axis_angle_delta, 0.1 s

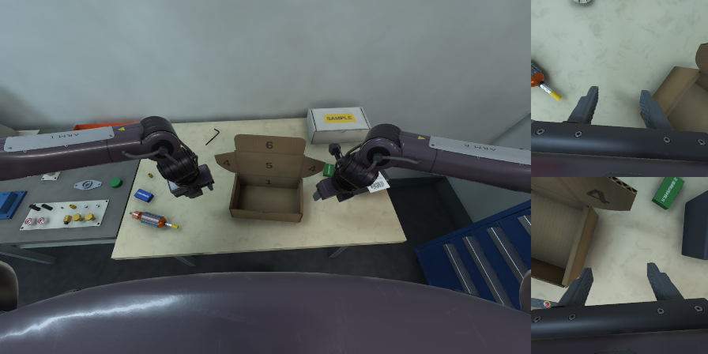R 437 -198 902, 23 5 -97, 35 -94 3, 73. L 445 207 902, 20 3 -98, 40 -92 5, 56. Base. Head 0 58. Camera 123 -1 1503, 53 0 -85, 0 -100 0

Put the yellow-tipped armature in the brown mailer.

right position: 3.3 -2.1 -0.3; rotation: -0.10 0.14 0.99 14.7; gripper: 7.3
left position: -1.4 5.4 -0.2; rotation: -0.13 0.20 0.97 15.4; gripper: 5.9
base: 0.0 0.0 0.0
head: -0.1 0.0
